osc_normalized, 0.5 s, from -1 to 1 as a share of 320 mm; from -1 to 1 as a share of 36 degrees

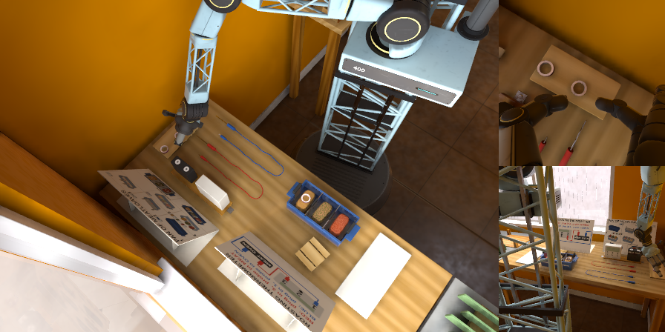R 396 -684 63, 4 -42 -90, -98 -20 5, 44, tips 0 -35 158, 30 124 157, 0 33 161, -30 124 158. Base. Camera 950 11 1526, -33 -22 -92, -43 90 -6

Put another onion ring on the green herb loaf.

[0.019, -0.056, -0.073, 0.000, 0.000, 0.000, 0.42, 0.000, 0.000, 0.000, 0.000, 0.000, 0.000, 0.000, 0.000, 0.000, 0.000, 0.000, 0.000, 0.000, 0.000, 0.000]
